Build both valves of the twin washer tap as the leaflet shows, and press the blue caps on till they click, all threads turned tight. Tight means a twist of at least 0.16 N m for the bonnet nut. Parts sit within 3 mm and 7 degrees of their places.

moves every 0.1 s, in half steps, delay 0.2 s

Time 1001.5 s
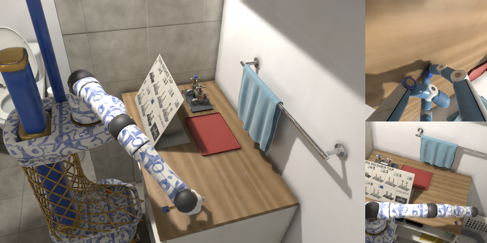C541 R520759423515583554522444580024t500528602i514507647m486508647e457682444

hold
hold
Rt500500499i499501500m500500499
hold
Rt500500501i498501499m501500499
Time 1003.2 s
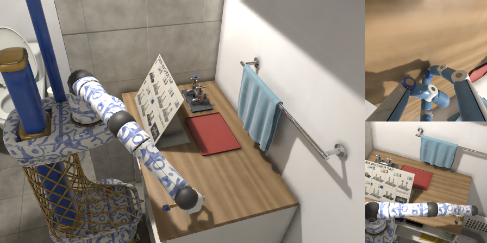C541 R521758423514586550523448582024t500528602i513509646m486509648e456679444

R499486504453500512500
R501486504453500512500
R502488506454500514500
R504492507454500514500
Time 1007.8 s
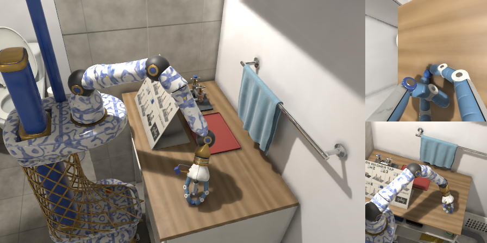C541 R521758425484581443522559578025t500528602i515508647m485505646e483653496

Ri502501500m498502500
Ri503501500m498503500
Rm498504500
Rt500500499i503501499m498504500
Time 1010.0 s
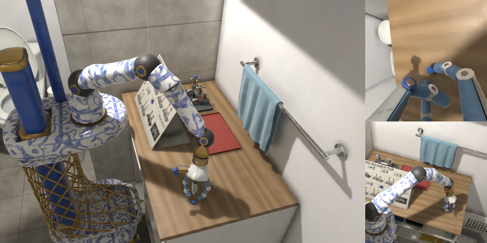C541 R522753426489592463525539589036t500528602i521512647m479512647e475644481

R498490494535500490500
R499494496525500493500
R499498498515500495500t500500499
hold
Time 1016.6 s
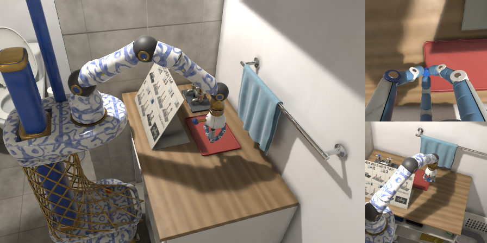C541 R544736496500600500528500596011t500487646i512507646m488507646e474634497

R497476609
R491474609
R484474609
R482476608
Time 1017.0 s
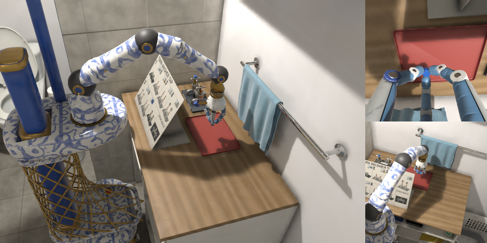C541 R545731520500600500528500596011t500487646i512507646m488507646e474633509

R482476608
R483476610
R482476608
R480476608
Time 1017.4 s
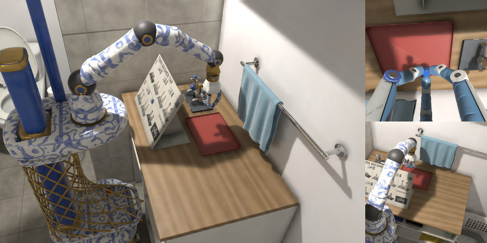C541 R541726543500600500528500596011t500487646i512507646m488507646e471630520

R481476610
R482478608
R482482601
R485488590
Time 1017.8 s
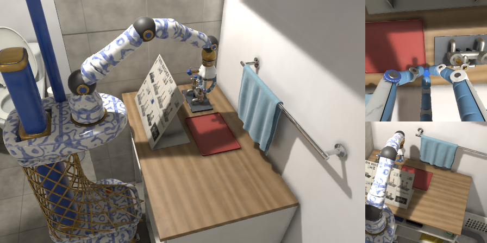C541 R537721567500600500528500596011t500487646i512507646m488507646e469631531

R487498577
R490510551
R494518523
R497518505500500500500t500505498i492496496m508495496
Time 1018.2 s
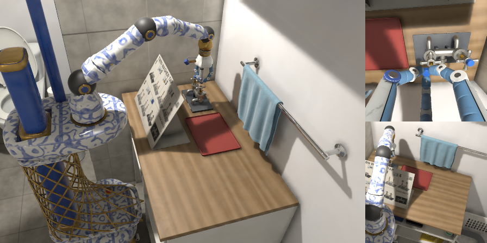C541 R534719585500600500528500596011t500487646i512507646m488507646e469635542

R500510500
hold
hold
hold
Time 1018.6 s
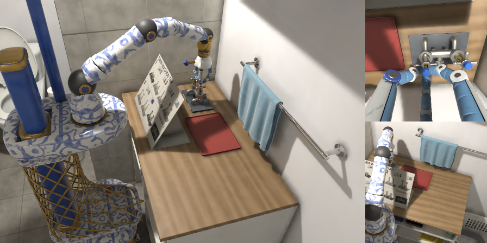C541 R534722586500600500528500596011t500486646i512507646m488507646e469637544

R500502500
R500504500
R500508500
R500510500
R500510500
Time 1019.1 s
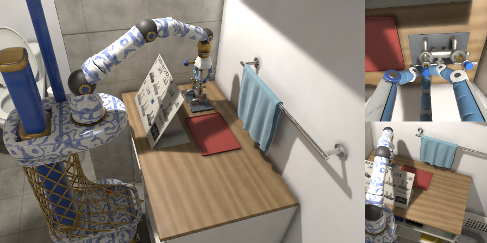C541 R534723586500600500528500596011t500486646i512507646m488506646e469638543

R499508498
R499508498
R500510500
R500510500
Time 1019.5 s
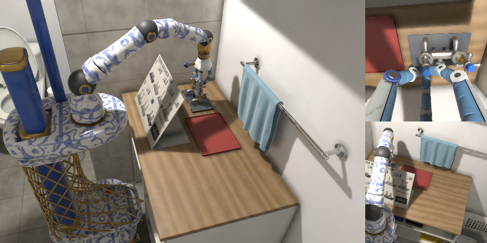C541 R534725586500600500528500596011t500486646i512507646m488506646e470638544

R500508500
R500508500
R500510500
R500500500
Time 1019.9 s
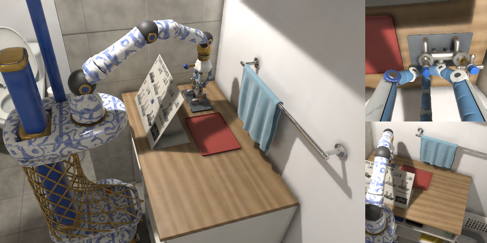C541 R534727586500600500528500596011t500486646i512507646m488506646e470639544

hold
hold
hold
hold
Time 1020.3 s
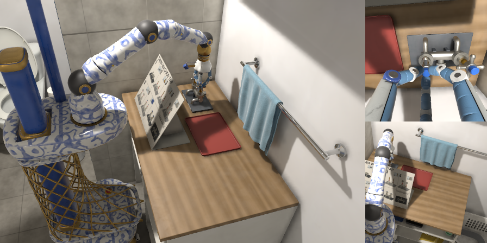C541 R534727586500600500528500596011t500486646i512507646m488506646e470639544

hold
Ri493496497m508497496
Rt500510495i487493493m514494492
Rt500514493i482490489m519490488
Rt500515492i481490488m519490487
R500504500
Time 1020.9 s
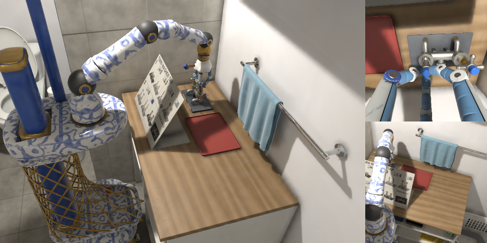C541 R534727586500600500528500596011t500487646i512506646m489507646e470639544

R500506500
R500508500
R500508500
R500510500
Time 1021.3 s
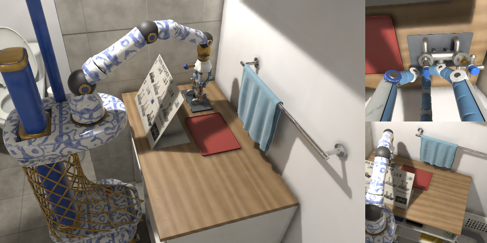C541 R534727586500600500528500596010t500488646i512506646m489506645e470639544

R500512500
R500512500
R500514500
R500516500
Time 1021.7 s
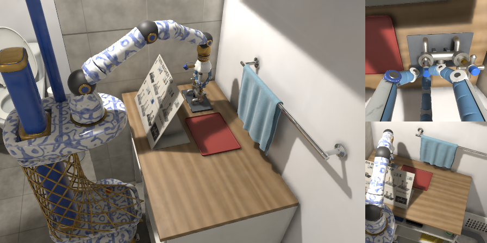C541 R534727586500600500528500596009t500488645i512506646m489507645e470640544

R500518500t500513493i480491488m518490489
R500518500
R502500501t500514492i481490488m517489489
R500500500
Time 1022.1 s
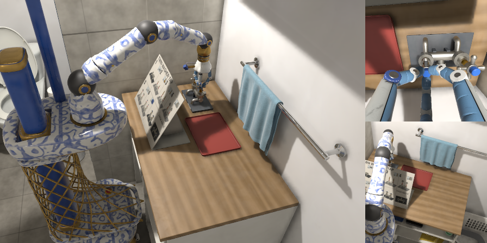C541 R534728586501600500528499596009t500488645i512506646m490507644e470640544

R500504500
hold
hold
hold
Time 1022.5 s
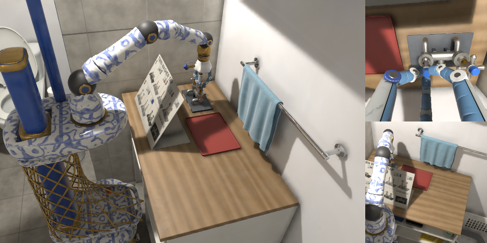C541 R534727586500600500528500596010t500488645i512506645m489506645e470640544

R500500500t500514493m519490488
hold
hold
hold
R500500500
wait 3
Rt500512493i483492490m516491490
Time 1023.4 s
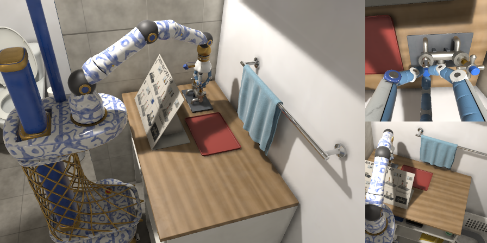C541 R534727586500600500528500596010t500487646i512506646m489506645e470639544

R500502500t500505498i493497497m507496497
Rt500499500i501500500m499500500
Rt500499500i501500500m499501500
R500504500t500498500i501501500m499501500
Rt500498500i501501500m499501500
Rt500495500i504502500m496502500
Rt500489500i510506500m489506500
Rt500484500i513509500m485508500
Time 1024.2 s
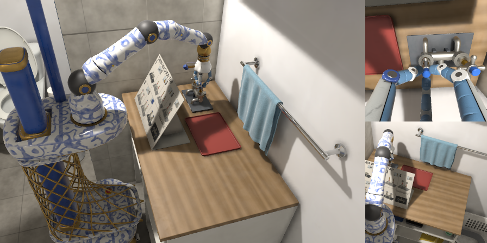C541 R534728586500600500528500596014t500485646i514507646m487508646e470640544

Rt500482501i515510501m483510501
hold
Rt500493500i507504500
Ri503502500
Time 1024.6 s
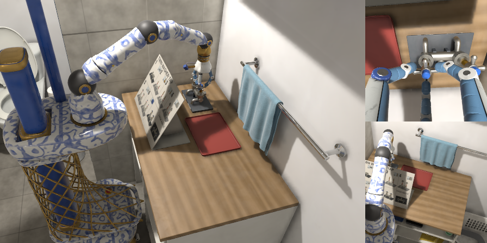C541 R534728586500600500528500596039t500472646i524513646m477513645e470640544

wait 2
R500498500
hold
R500498500
R500496500
R500490500
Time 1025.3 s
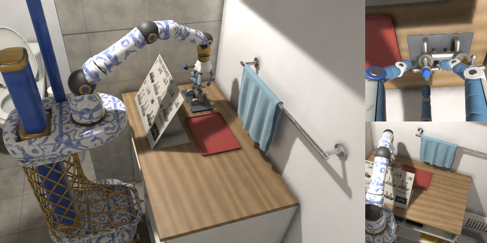C541 R534728586500600500528500596059t500462646i532519647m467519646e470640544

R499482498
R499468498
R500454500
R495436497
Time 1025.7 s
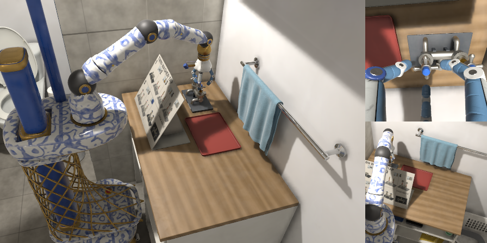C541 R534726586500600500528500596059t500462646i532519647m467519646e470639544

R486424494
R478428488
R475442485
R479458485
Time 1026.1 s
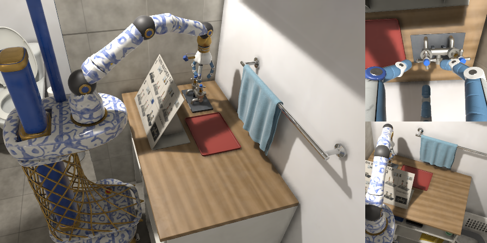C541 R533713586501600500528500596059t500462646i532519647m467519646e467633542

R485472490
R490486495
hold
hold
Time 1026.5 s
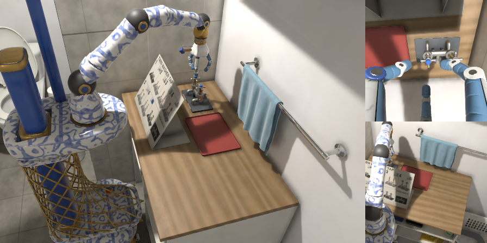C541 R528703583501600500528500596060t500462646i532519647m467519646e462626539

hold
hold
hold
hold
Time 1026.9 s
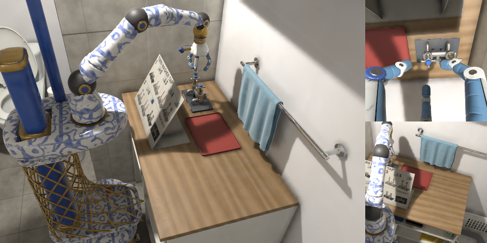C541 R527703583500600500528500596060t500462646i532519647m467519646e461625539

hold
hold
hold
hold
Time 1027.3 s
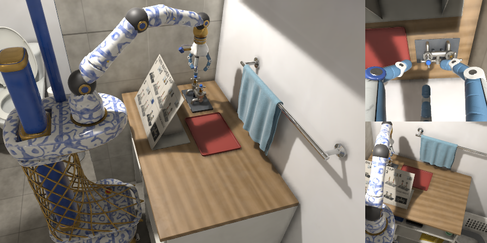C541 R527703583500600500528500596060t500462646i532519647m467519646e461625539

done
